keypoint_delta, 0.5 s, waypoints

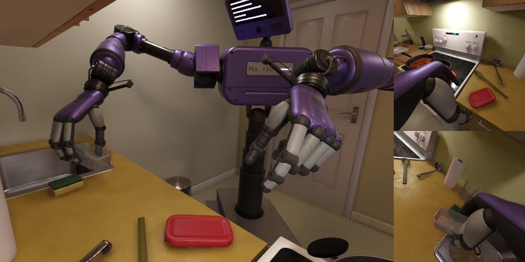R -404 276 738, 9 99 -6, -48 -1 -88, 64, tips 26 37 217, 37 127 219, 7 127 219, -21 122 213, -48 125 191. L 153 205 466, -55 84 -2, -3 0 100, 75, tips 26 -12 218, 26 -150 219, 11 -76 130, -17 -70 116, -37 -68 104. Camera 1206, 0 24 97, 100 -1 0

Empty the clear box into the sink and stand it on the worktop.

R597512447508498475532494495t502535492i499479496m500488497r500501500l500499500 L500500500t500500500i500501500m501500500r500500500l501500500
